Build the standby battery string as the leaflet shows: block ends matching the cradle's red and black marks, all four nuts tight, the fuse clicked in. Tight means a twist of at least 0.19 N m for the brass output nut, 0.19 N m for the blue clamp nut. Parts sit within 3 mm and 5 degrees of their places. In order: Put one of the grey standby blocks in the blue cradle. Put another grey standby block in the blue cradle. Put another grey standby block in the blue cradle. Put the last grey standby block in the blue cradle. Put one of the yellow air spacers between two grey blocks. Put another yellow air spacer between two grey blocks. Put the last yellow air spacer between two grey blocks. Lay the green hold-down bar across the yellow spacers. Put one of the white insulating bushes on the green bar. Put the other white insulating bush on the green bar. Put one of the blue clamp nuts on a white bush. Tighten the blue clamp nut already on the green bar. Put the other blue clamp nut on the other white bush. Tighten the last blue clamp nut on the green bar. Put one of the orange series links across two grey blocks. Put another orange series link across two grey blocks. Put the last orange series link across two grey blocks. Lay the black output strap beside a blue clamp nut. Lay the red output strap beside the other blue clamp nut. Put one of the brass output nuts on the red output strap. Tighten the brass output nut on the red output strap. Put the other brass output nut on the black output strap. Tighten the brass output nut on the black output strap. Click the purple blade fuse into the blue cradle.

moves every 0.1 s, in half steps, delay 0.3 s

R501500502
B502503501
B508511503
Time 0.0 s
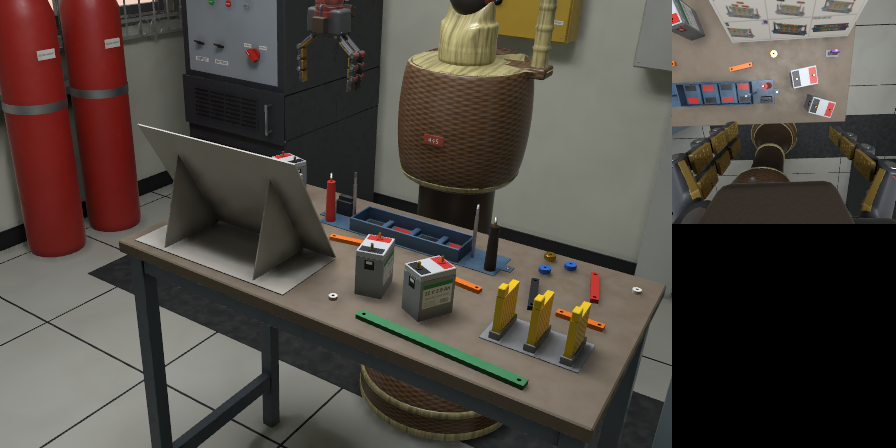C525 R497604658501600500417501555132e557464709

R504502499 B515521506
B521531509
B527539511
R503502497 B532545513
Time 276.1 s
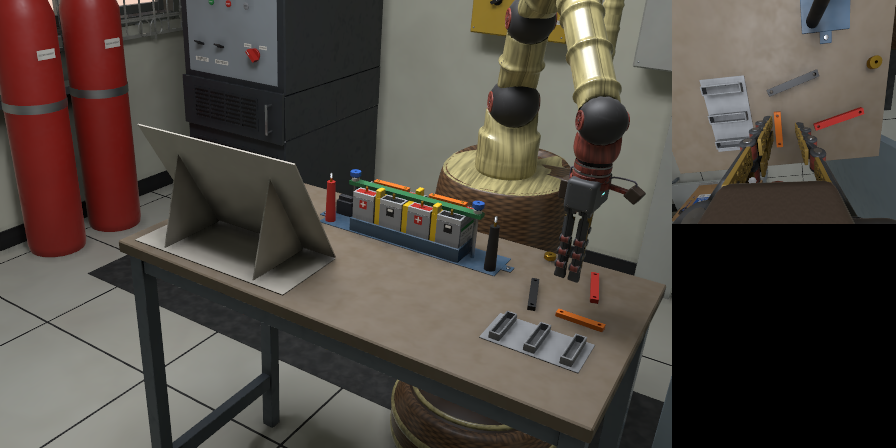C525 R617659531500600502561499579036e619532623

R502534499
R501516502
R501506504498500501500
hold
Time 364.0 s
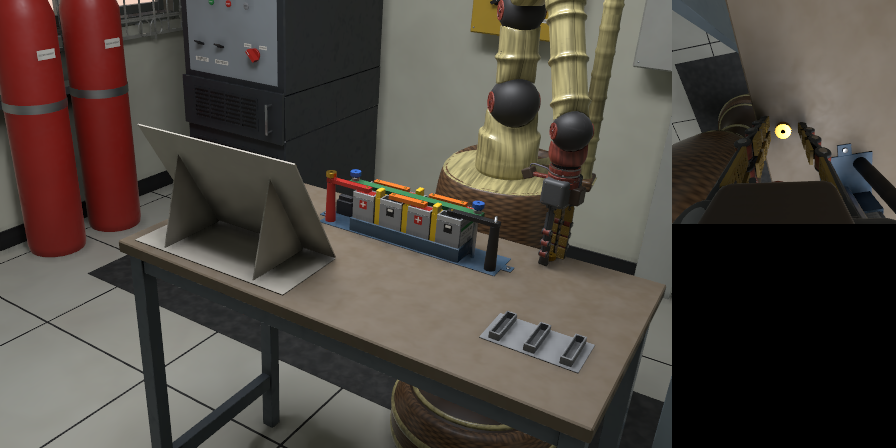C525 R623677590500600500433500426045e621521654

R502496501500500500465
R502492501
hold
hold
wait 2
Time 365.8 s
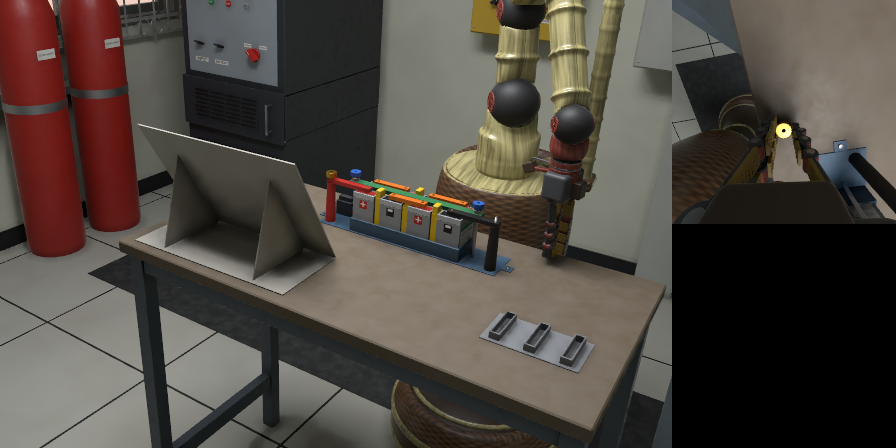C525 R622671590500600499434499425022e620518662

R443424480502408501500
R445440482502402501500
R448454485503400503500
R450458483501398504500
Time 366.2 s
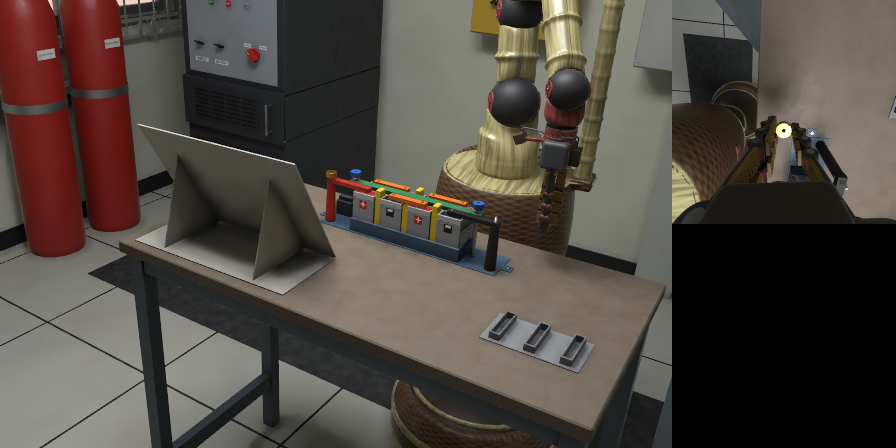C525 R613651586500600499471499404022e618513672

R448462483501398502500
R443464480501402502500
R438476479501418502500
R440490479501438502500
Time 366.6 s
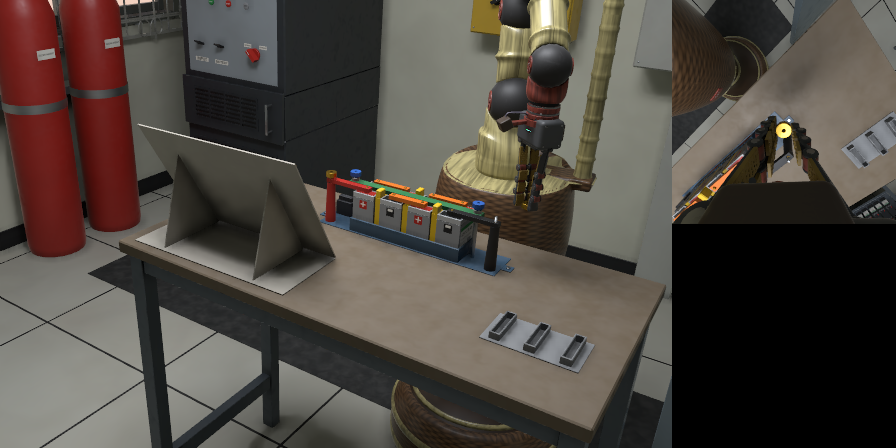C525 R601640582500600500545500411022e616512673

R459510488501466502500
R482528495501488502500
R498530499
R502520501
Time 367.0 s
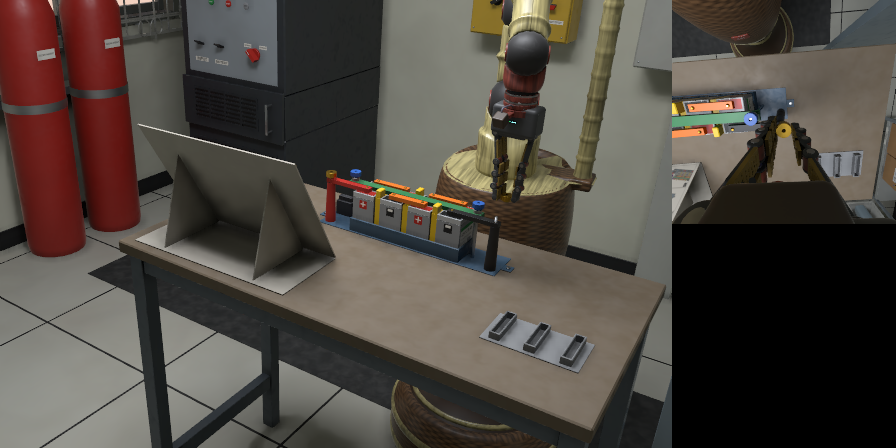C525 R588636578500600500585499448022e613512669

R503512503
R503508503
R502504501
R502502501
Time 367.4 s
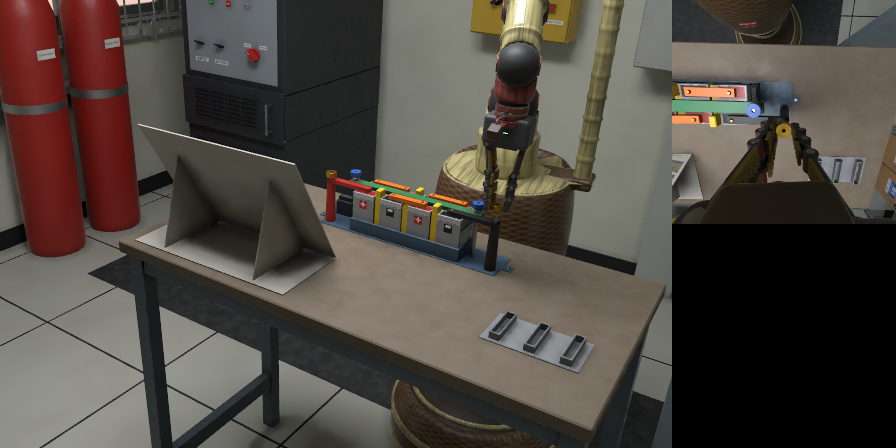C525 R587642577500600500586500450022e613513666

hold
hold
hold
R502500501
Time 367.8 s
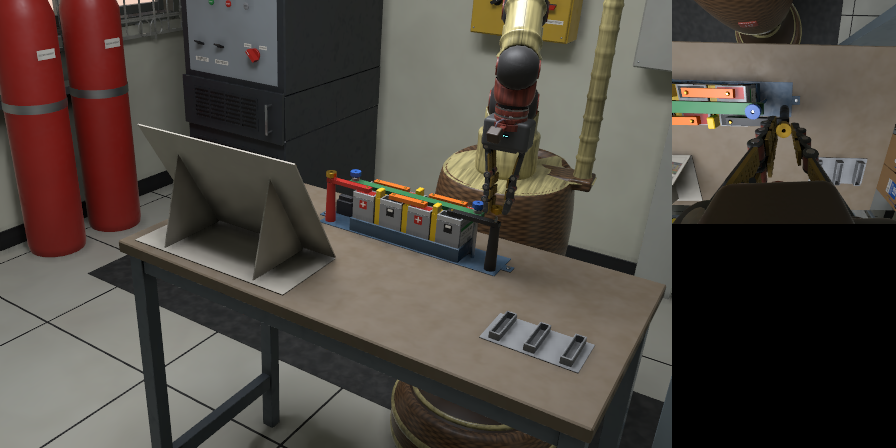C525 R587643577500600500586500449022e612513666

R504504499
R504506499
R502506499
R502506501
R502506501
R502506501
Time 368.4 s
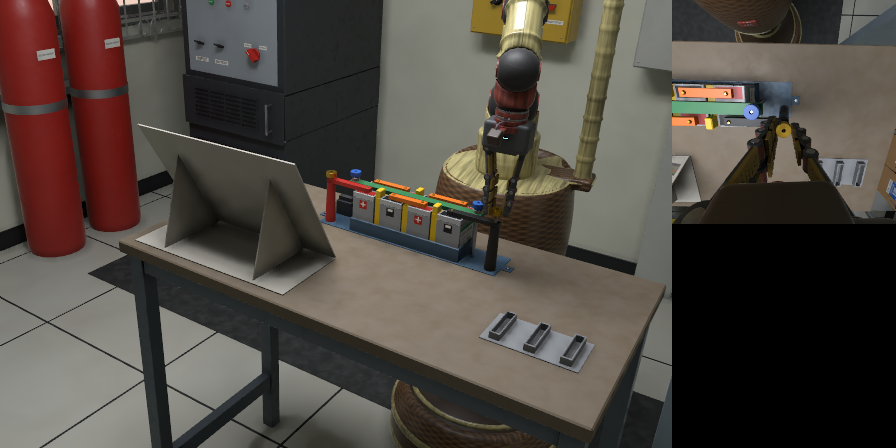C525 R587644577500600500586500449022e612514665

R502506501
R502504501
R502504501
R502504501
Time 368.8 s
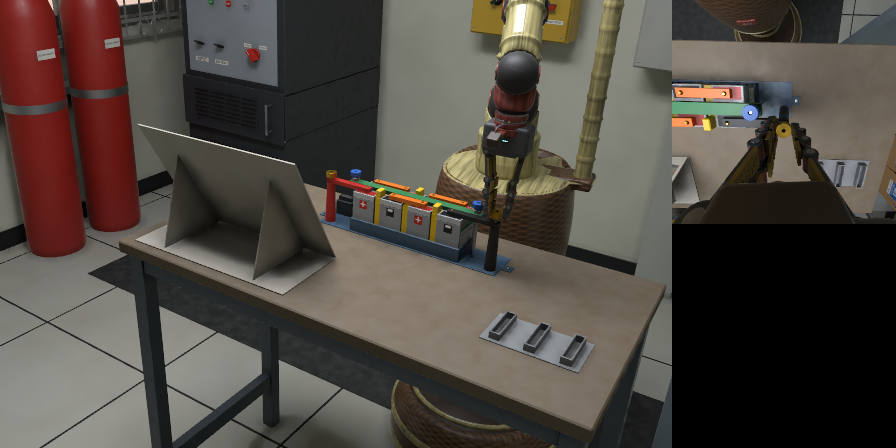C525 R587645577500600500586500449022e612514664

R502506499
R502504501
R502506501
hold
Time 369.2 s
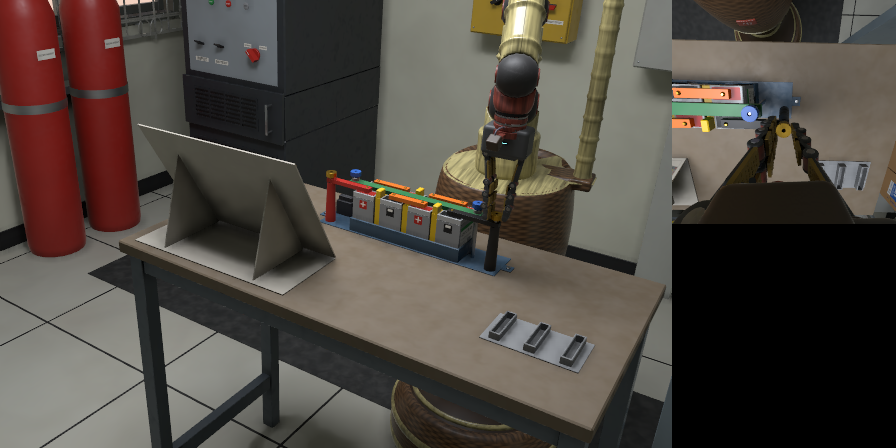C525 R587646577500600500586500449022e612514663

hold
hold
hold
R502500501
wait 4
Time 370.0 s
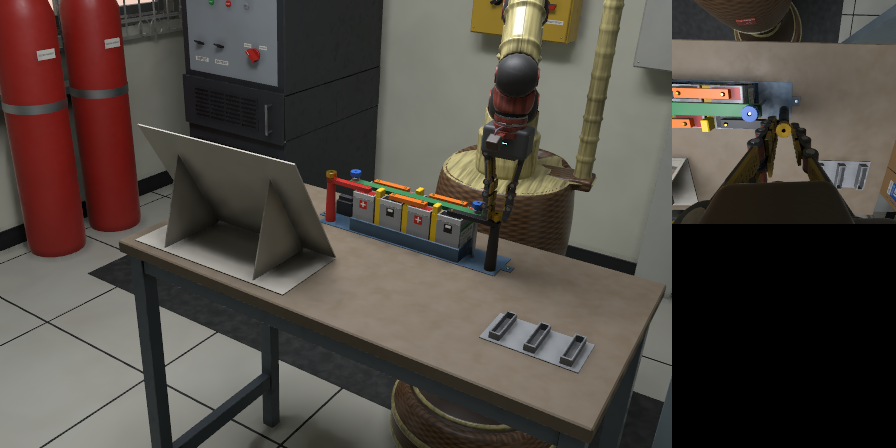C525 R587646577500600500586500449022e612514663

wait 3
R502502501498524501500
R502504501498550501500
R502506499498578501500
R502506499500598500500
R502504501498608501500
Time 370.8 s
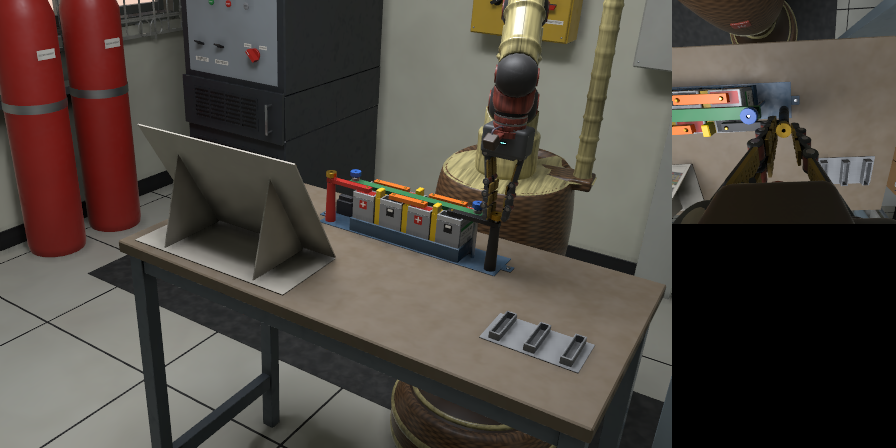C525 R587646577500600500576500435022e612514664

R502504501498610501500
R502502501498612501500
R502500501498612499500
R502500501498610499500
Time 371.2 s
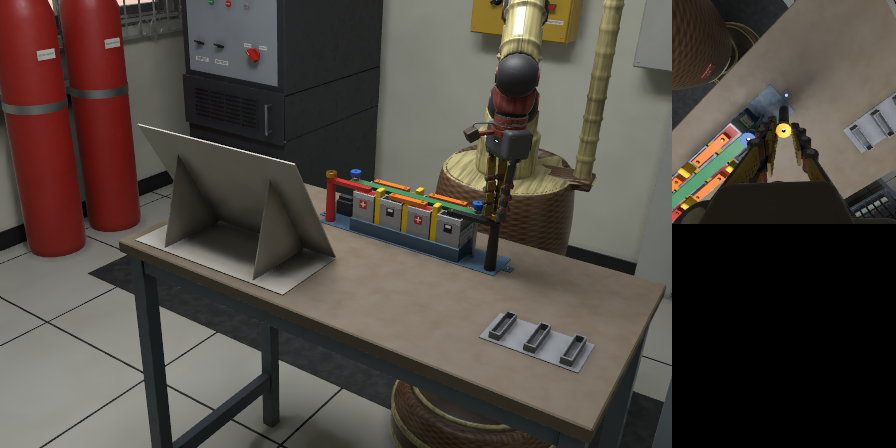C525 R587646577499600500509500400022e612514663

R502498501498610501500
R502498501496610501500
R502498501496610501500
R504498501496610501500
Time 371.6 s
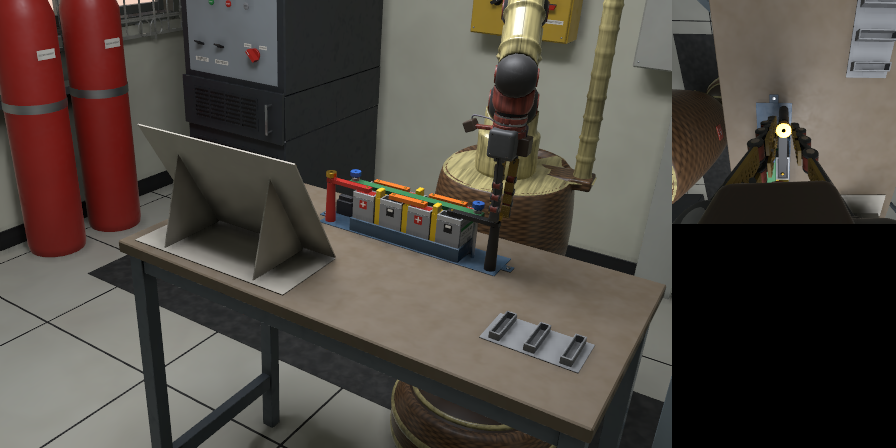C525 R587646577500600501432500427022e612514663

R504498501498610501500
R504498501498608501500
R504498501498608501500
R504498501496610501500
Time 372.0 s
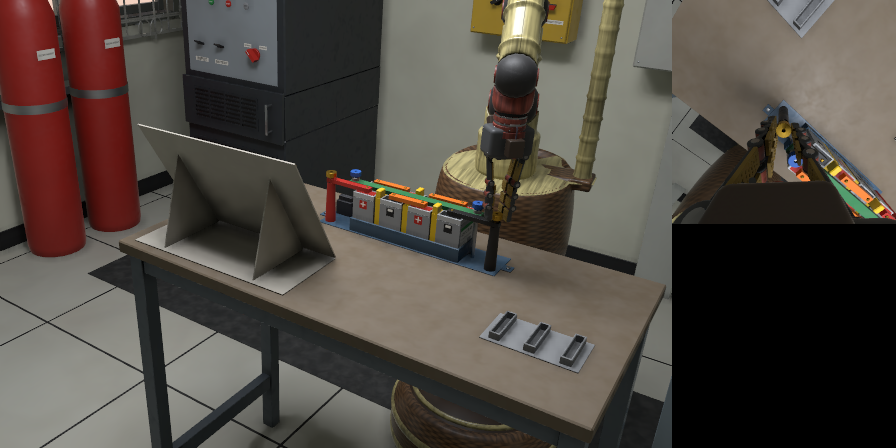C525 R586646577500600500400500501022e612514663

R504498501496610501500
R504498501498610501500
R504498501498610501500
R504498501498610501500
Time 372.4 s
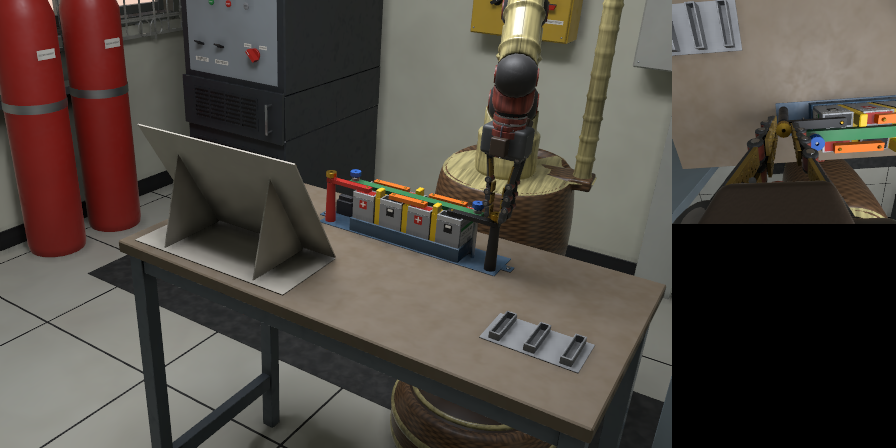C525 R587646577500600500432500574022e612514664

R504500499498610499500
R504500499498610499500
R504500499496610501500
R504500499496610501500
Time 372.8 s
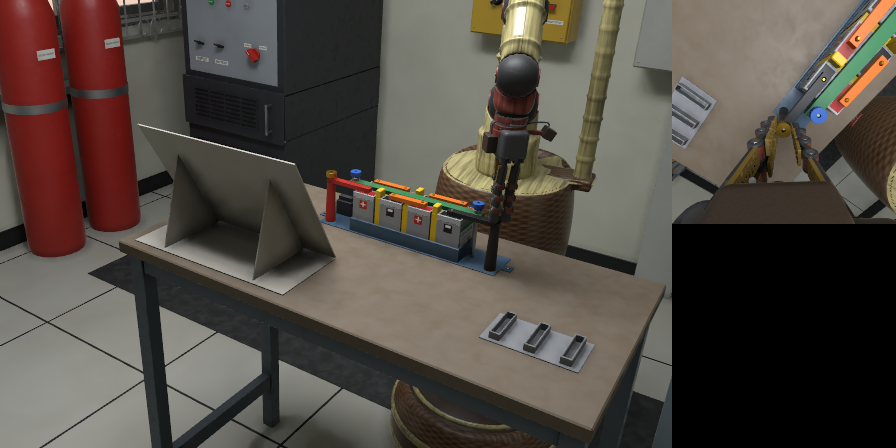C525 R587646577500600500509500600022e612514663

R504500499496610501500
R502500499496610501500
R502500501496606501512
R502500501496586501500
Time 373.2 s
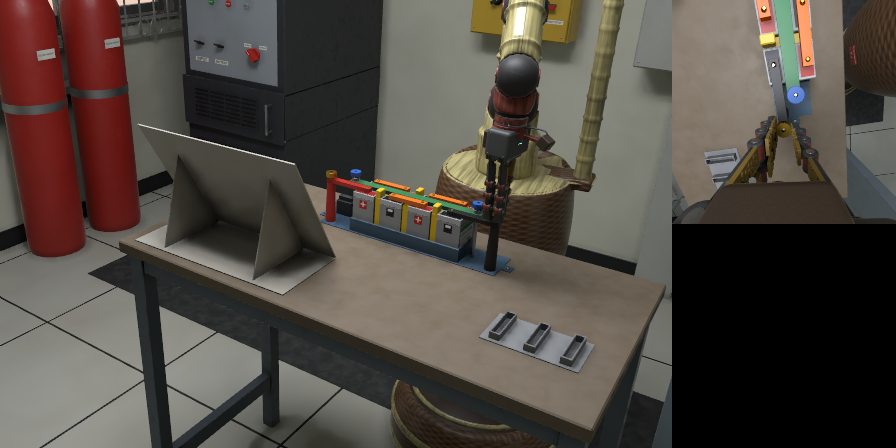C525 R587646577500600501579500561022e612515663

R502500501498562501500
R502500501498534501500
R502500501
hold
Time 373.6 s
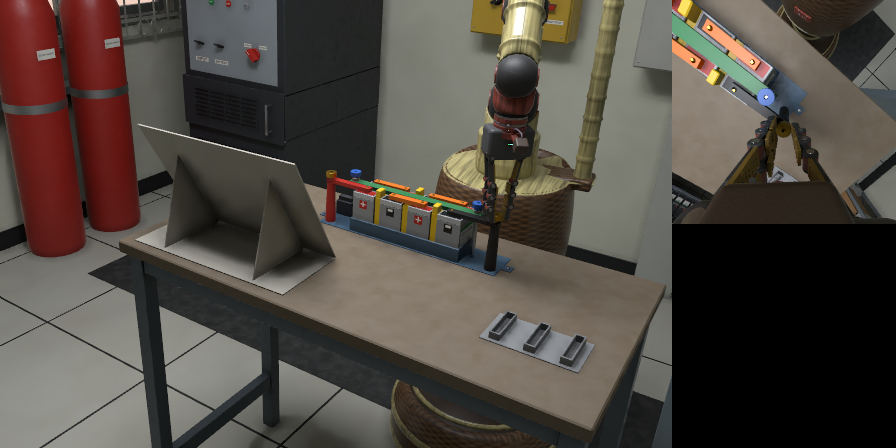C525 R587646577500600500600500500024e612515663

hold
hold
hold
R503500503501476502500
R503500503501450502500
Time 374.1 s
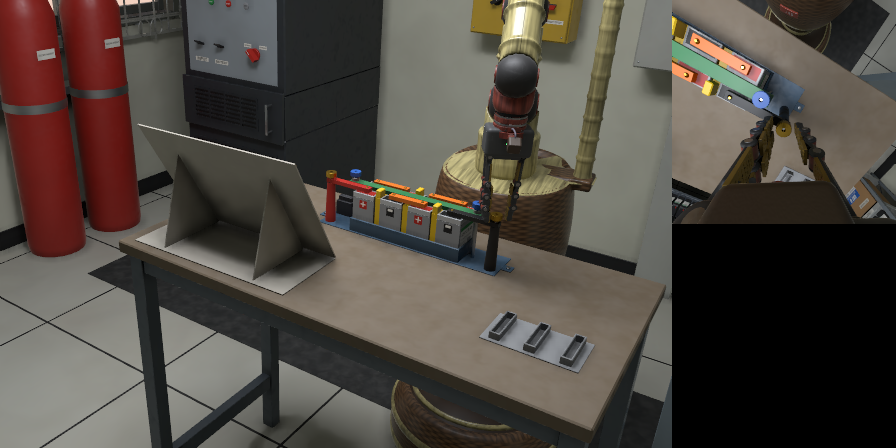C525 R587646577500600500600500496034e612514664

R505500503502422499500
R502500501502402499500
R502498501502392499500
R502498501502390499500
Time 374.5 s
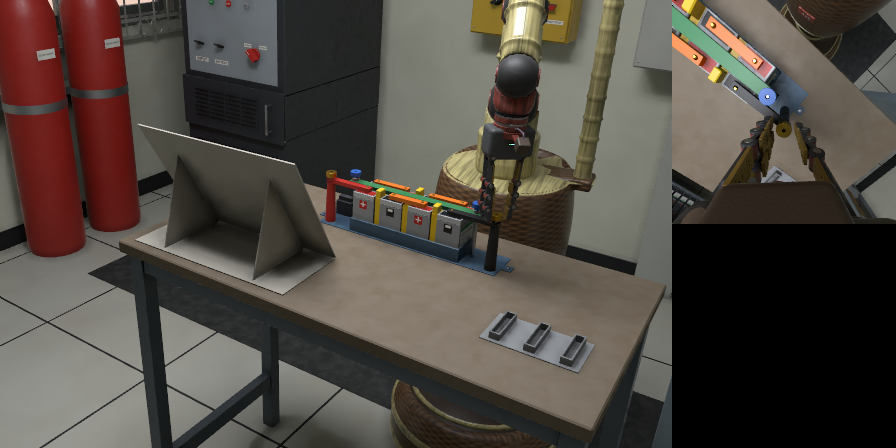C525 R587646577500600500595500530034e612514664

R502500501500390500500
R502500501500390500500
R502500501501390502500
R502500501502390501500
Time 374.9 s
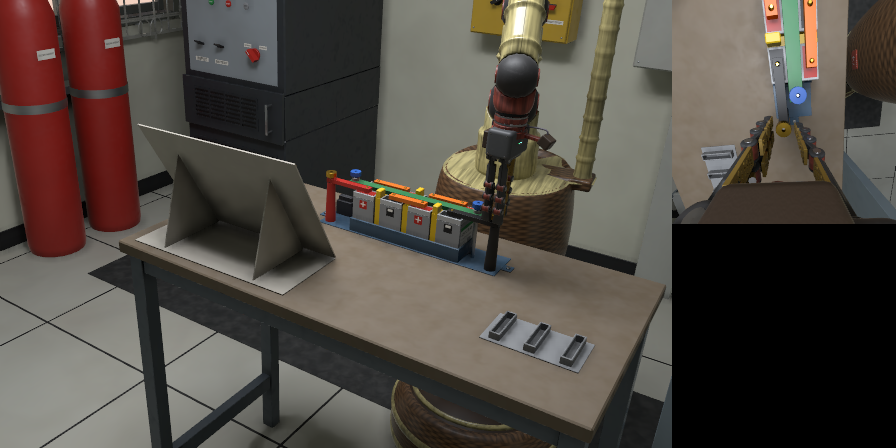C525 R587646577500600500543500590034e612514664

R503500503502388499500
R502498501502388499500
R502498501500390500500
R502500501500390500500
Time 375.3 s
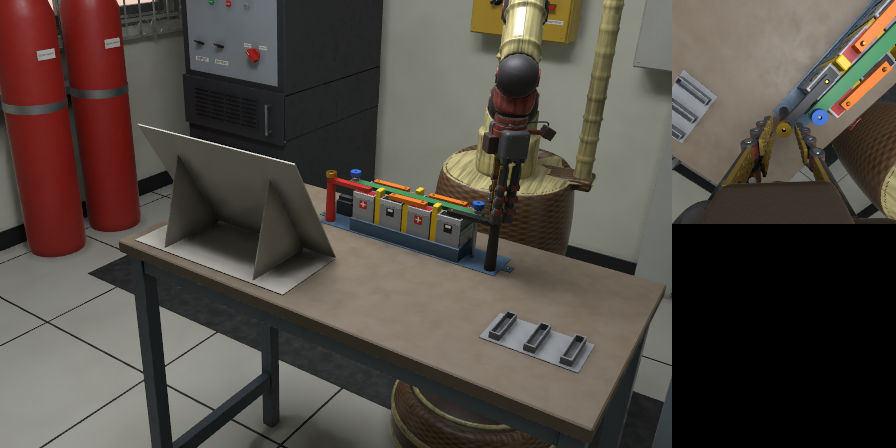C525 R587646577500600500462500592034e612514663

R502500501502390501500
R502500501502390501500
R502500501500390500500
R502500501500390500500
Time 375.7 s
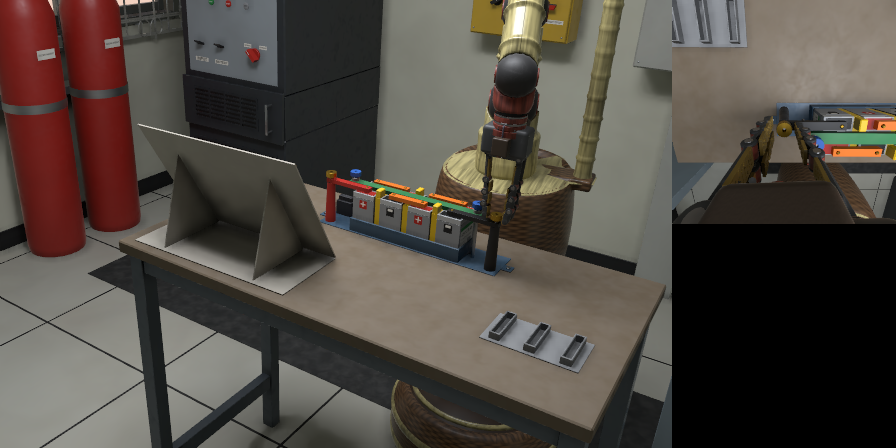C525 R587646577500600500406500534034e612514663

R502500501501390502500
R502500501502390501500
R503500503502390499500
R502500501502390499500
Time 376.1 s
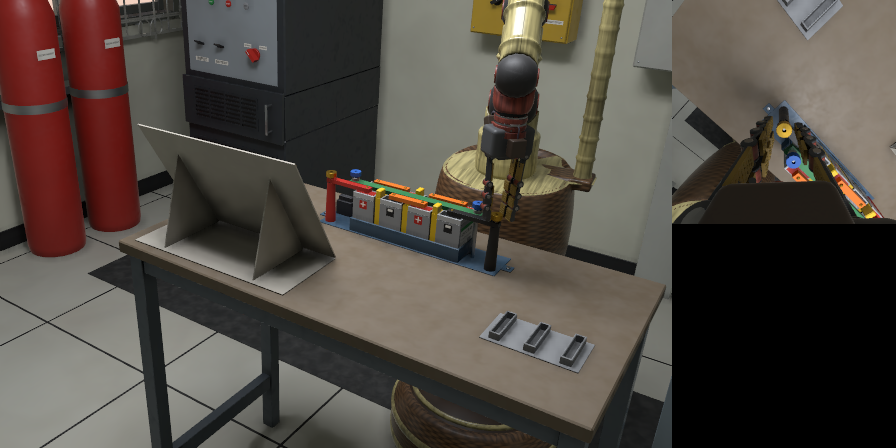C525 R587646577500600500412500453034e612514664

R502498501500390500500
R504498501500388500500
R502500501501388502500
R502500501501390502500
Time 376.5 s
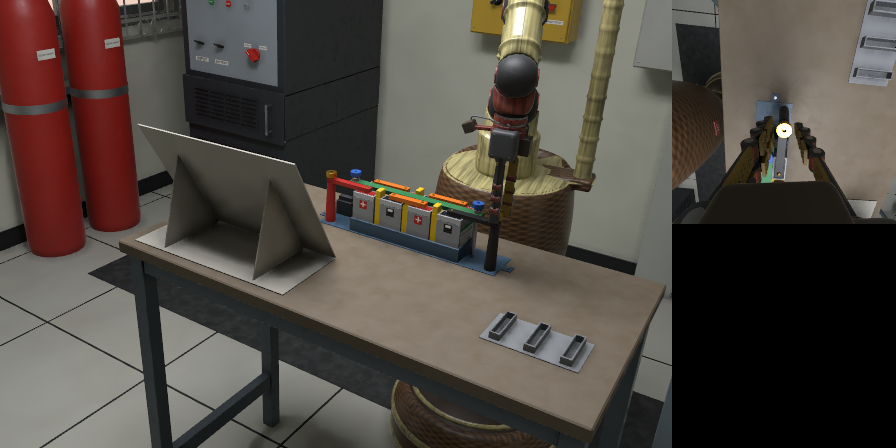C525 R587646577500600500475500403034e612514663

R502500501502390499500
R502500501502394499479
R502500501500414500500
R503500503500442500500
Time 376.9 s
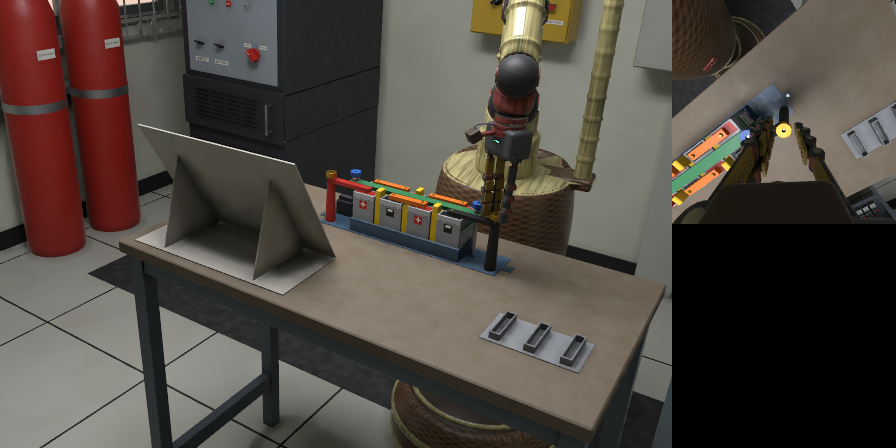C525 R587646577500600500556500417034e612514663

R503500503500490500500
R502500501500536500500
R502500501498574501500
R502498501498598501500
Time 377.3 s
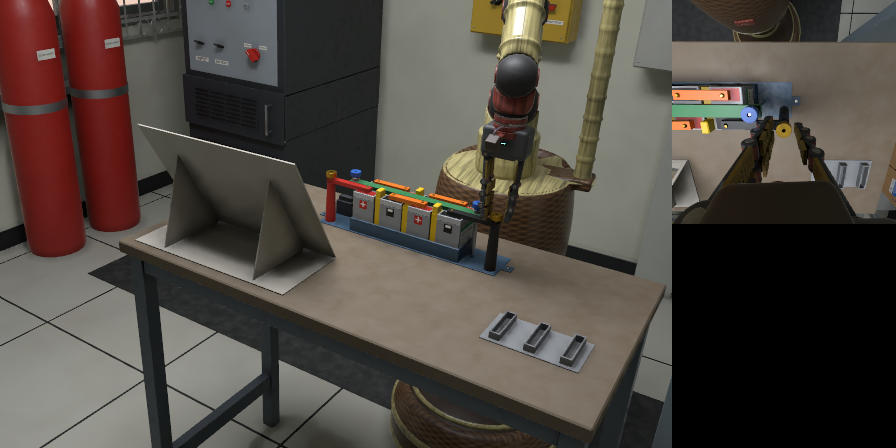C525 R587646577500600500584500446027e612514663

R502498501500610500500
R502498501500612500500
R503498503498610501500
R503500503498610501500
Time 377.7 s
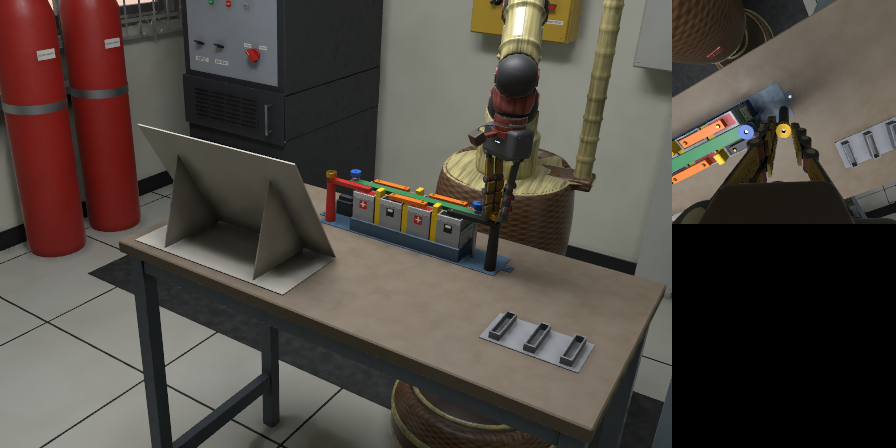C525 R587647577500600500532500405022e612514663

R503500503498610501500
R503500503498610501500
R503500503498610501500
R503500503498612501500
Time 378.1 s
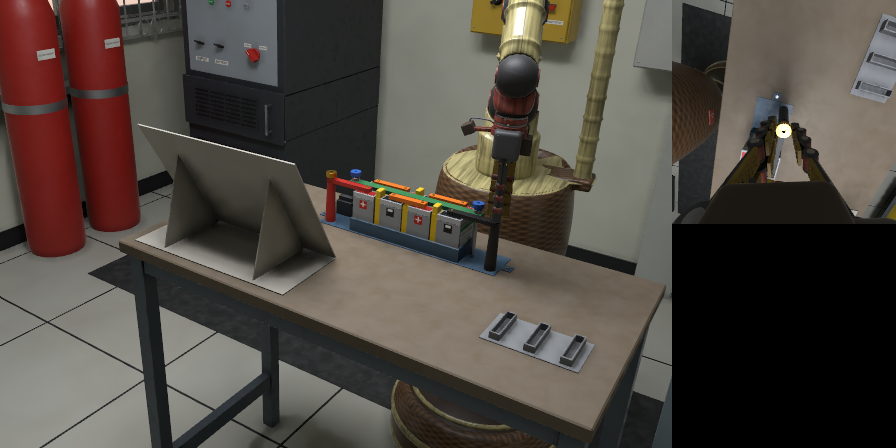C525 R587647577500600500452500412022e612514663

R505500503498612501500
R505500503498610501500
R505500503498610501500
R505500503498610501500
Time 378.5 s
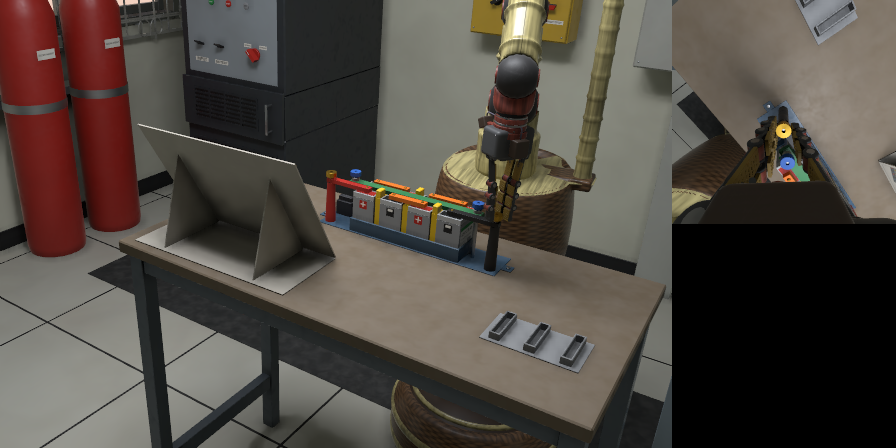C525 R586647577500600500403500477022e612514663

R505500503498610501500
R505500503498612501500
R505500503498612501500
R504500501498610501500
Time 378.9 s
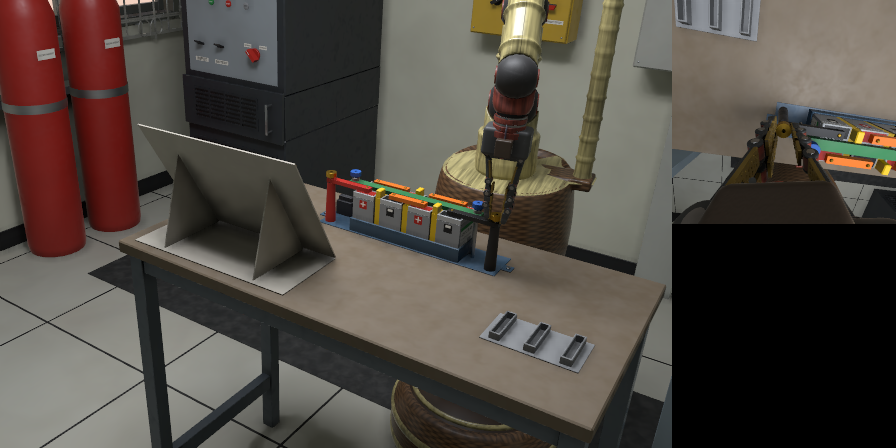C525 R586647577500600500417500556022e612514663

R504500501498610501500
R504500501498610499500
R504500501498610499500
R504500501498612501500
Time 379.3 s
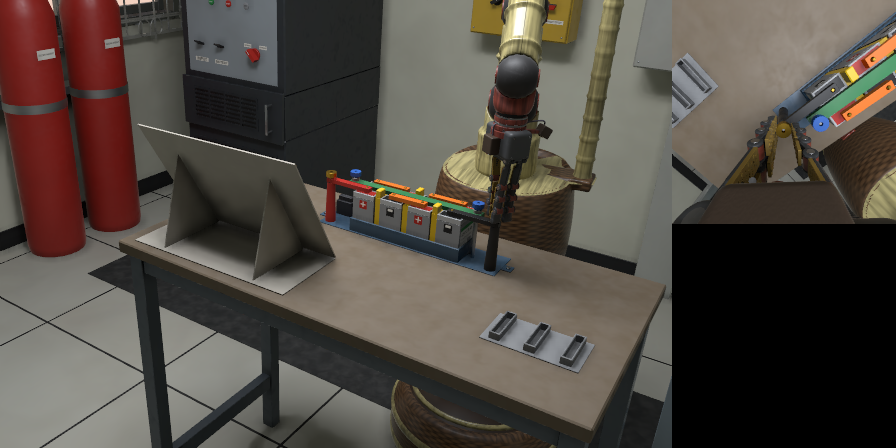C525 R587647577499600501486499599022e612514663

R504500501496612501500
R504500501496610501500
R504500501498610501500
R504500501498606501512
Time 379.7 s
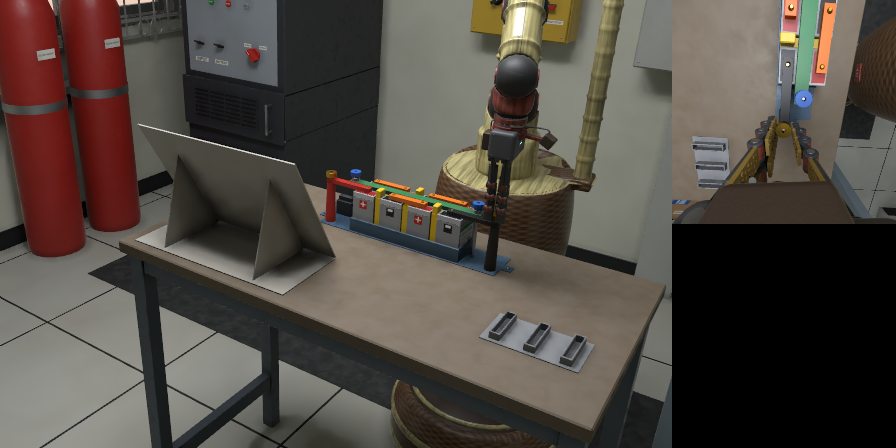C525 R587647577500600501565500576022e612514663

R502500501498588501500
R502500501499564502500
R502500501499534502500
hold
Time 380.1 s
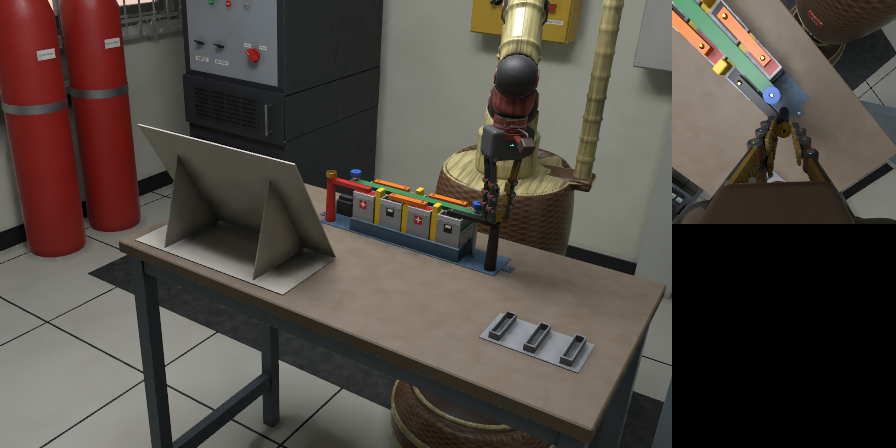C525 R587647577500600500599500511022e612515663

hold
hold
hold
hold
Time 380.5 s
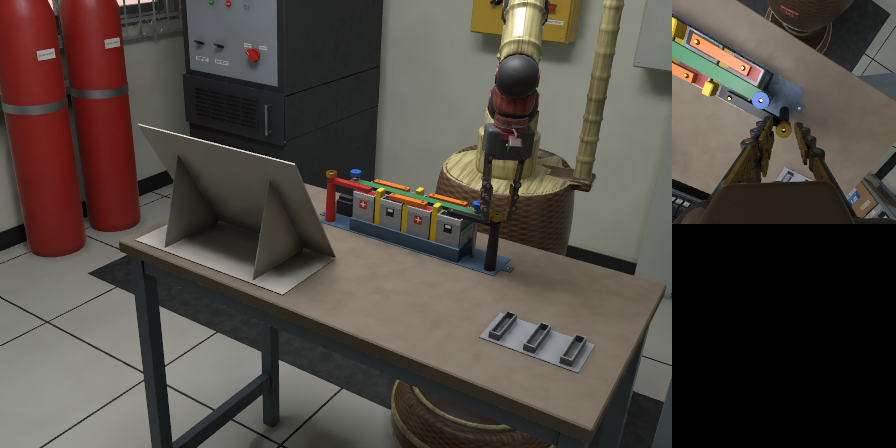C525 R587647577500600500600500496034e612515663

R502498501500476500500
R502498501499450498500
R502500501500422500500
R502500501500400500500
R505500503502392499500
R503500503502390499500
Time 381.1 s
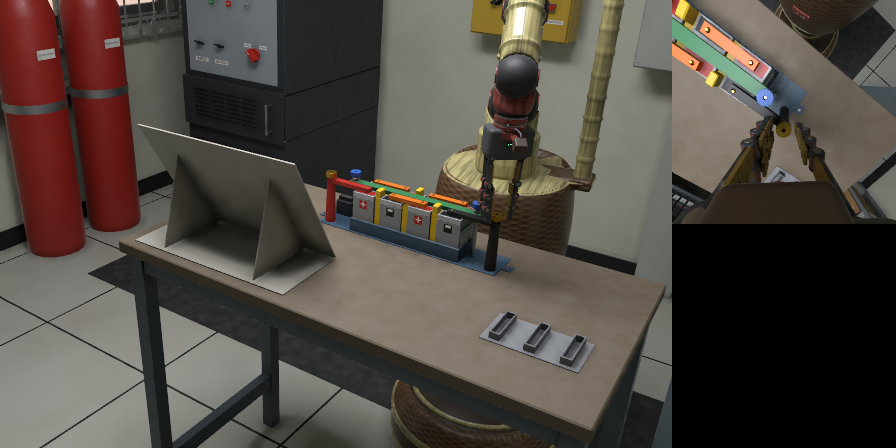C525 R587647577500600500598500521034e612514664

R502500501500390500500
R502498501500390500500
R502498501501390502500
R502500501501390502500
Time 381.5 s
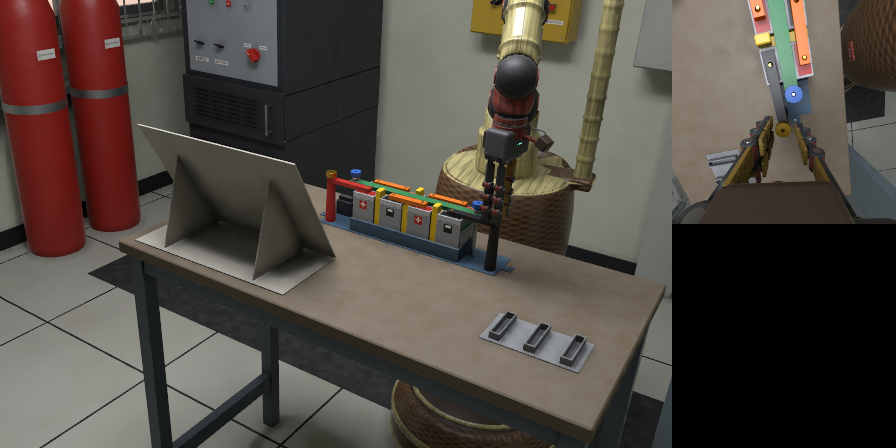C525 R587647577501600500552500586034e612514663

R502500501500388500500
R502500501502388499500
R502500501502390499500
R502500501500390500500
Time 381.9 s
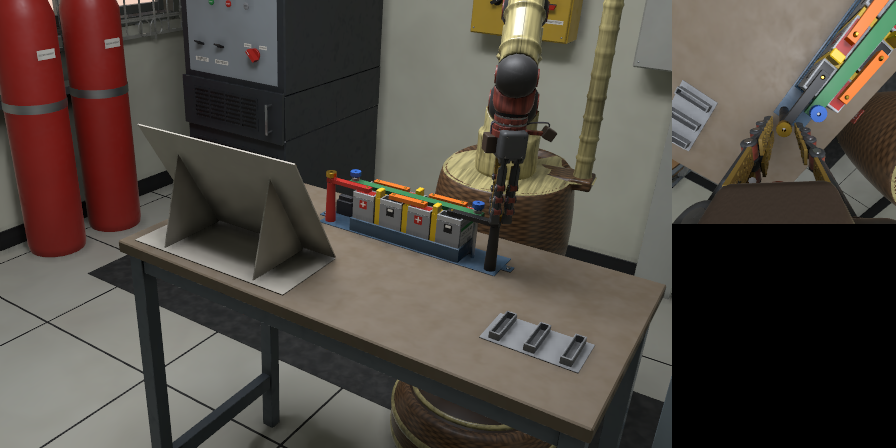C525 R587647577500600500471500596034e612514664

R502498501500390500500
R503498503501390502500
R502500501501390502500
R502500501500390500500
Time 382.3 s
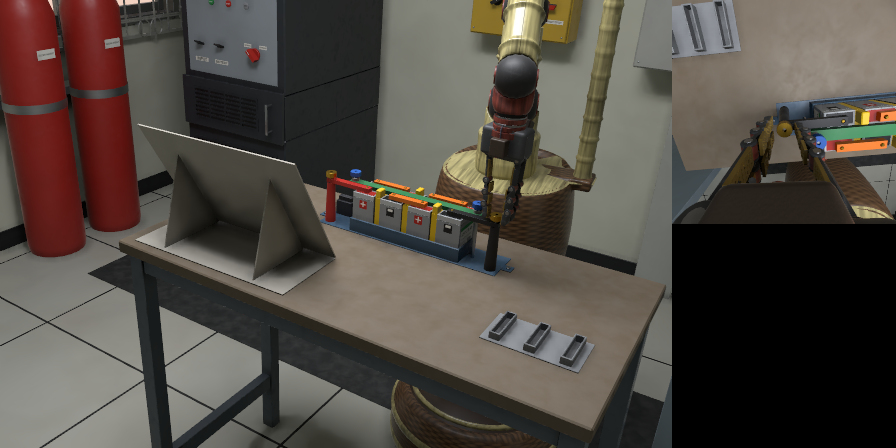C525 R587647577501600500410501543034e612514663

R502500501500388500500
R502500501500388500500
R502500501501390502500
R502500501501390502500
